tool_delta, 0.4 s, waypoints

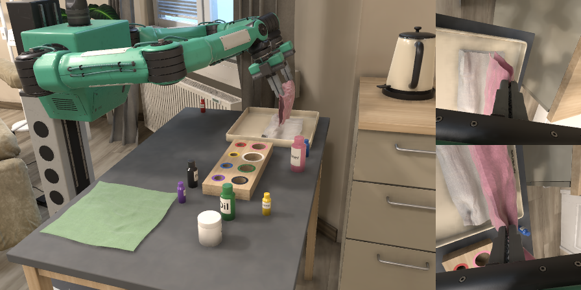R 190 381 1260, 41 90 -13, 86 -43 -27, 3. L 251 380 1455, 40 91 -13, 86 -42 -28, 2. Base. Camera 1355, -1 41 91, 100 4 0

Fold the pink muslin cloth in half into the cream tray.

R500498499500500500502 L500497500500500500499 B500500500
